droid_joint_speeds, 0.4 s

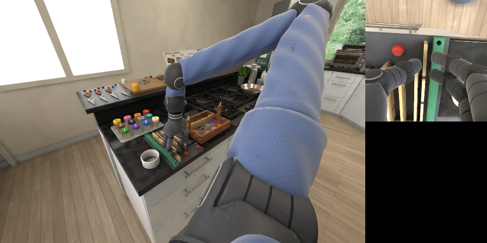R joints 12 120 -15 142 -64 16 68, 394 -509 68, 1 2 -100, 33 95 2, 13, tips 0 -18 177, 15 17 178, -15 16 178. Torso joints 625. Base. Head -59 31. Camera 99 -85 544, 44 -73 -52, -86 -52 0

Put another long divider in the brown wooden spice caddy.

[-0.10, -0.05, -0.02, 0.00, 0.03, -0.14, 0.00, 0.92, 0.000, 0.000, 0.000, 0.000, 0.000, 0.000, 0.000, 0.000, 0.000, -0.001, 0.000, 0.000, 0.000, 0.00, 0.00]
